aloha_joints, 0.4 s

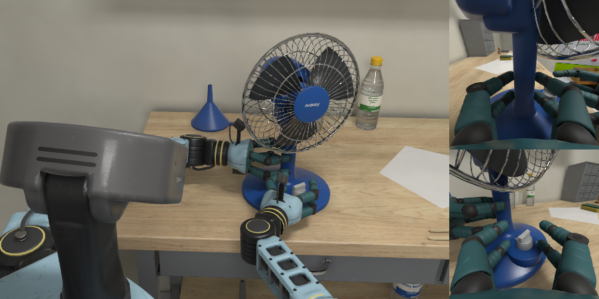R joints 73 -17 -87 51 161 48 4, 658 223 67, 94 35 -4, 35 -94 0, 47, tips 19 -31 131, 19 31 131, -19 31 131, -19 -31 131. L joints 93 48 -118 49 -150 -57 -21, 699 292 89, 60 -80 -1, -80 -60 0, 27, tips 18 22 129, 19 -21 130, -19 -22 130, -19 22 130. Torso joints 576. Camera -102 -336 681, 60 63 -49, 73 -69 2
[1.623, 0.846, -2.063, 0.861, -2.613, -0.998, -0.371, 0.24, 0.018, 0.022, 0.129, 0.019, -0.021, 0.130, -0.019, -0.022, 0.130, -0.019, 0.022, 0.130, 1.269, -0.301, -1.525, 0.894, 2.815, 0.845, 0.068, 0.42, 0.019, -0.031, 0.131, 0.019, 0.031, 0.131, -0.019, 0.031, 0.131, -0.019, -0.031, 0.131, 0.576]

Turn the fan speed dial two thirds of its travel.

[1.614, 0.833, -2.062, 0.833, -2.610, -1.011, -0.366, 0.49, 0.018, 0.039, 0.130, 0.019, -0.039, 0.130, -0.019, -0.040, 0.130, -0.019, 0.039, 0.130, 1.091, -0.133, -1.340, 1.364, 2.744, 1.058, -0.209, 0.67, 0.019, -0.045, 0.131, 0.019, 0.045, 0.131, -0.019, 0.046, 0.131, -0.019, -0.045, 0.131, 0.575]
